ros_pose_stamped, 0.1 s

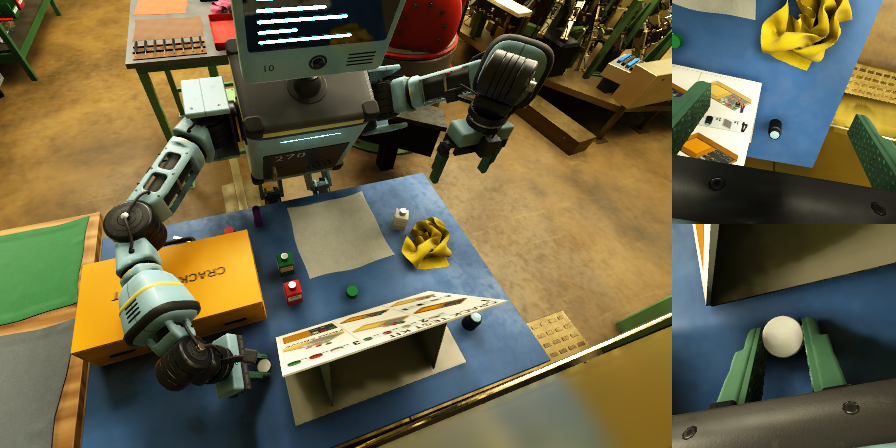R 644 -251 16, 0 56 -83, 100 0 0, 29. L 470 240 339, 0 0 -100, 0 100 0, 110. Base. Camera 864 -199 812, -56 24 -80, 32 95 6
right_pose: {position: {x: 0.6439, y: -0.2514, z: 0.0156}, orientation: {x: -0.676, y: -0.675, z: -0.210, w: 0.208}}
right_gripper: {position: 0.0292}
left_pose: {position: {x: 0.4701, y: 0.2402, z: 0.3388}, orientation: {x: 0.000, y: -1.000, z: 0.000, w: 0.000}}
left_gripper: {position: 0.1100}
base: {forward: 0.0000, left: 0.0000, turn_left: 0.000}

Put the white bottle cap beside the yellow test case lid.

right_pose: {position: {x: 0.6435, y: -0.2564, z: 0.0376}, orientation: {x: -0.677, y: -0.675, z: -0.210, w: 0.207}}
right_gripper: {position: 0.0255}
left_pose: {position: {x: 0.4704, y: 0.2402, z: 0.3387}, orientation: {x: 0.000, y: -1.000, z: 0.000, w: 0.000}}
base: {forward: -0.0001, left: 0.0000, turn_left: 0.000}
